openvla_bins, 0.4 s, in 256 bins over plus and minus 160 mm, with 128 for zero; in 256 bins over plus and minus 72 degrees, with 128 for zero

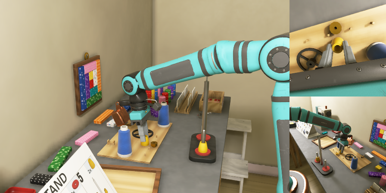R -1 163 1220, 15 96 25, -33 29 -90, 25. Base. Camera 572, 0 -95 -31

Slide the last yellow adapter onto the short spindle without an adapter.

158 81 122 131 148 136 45 128 128 128
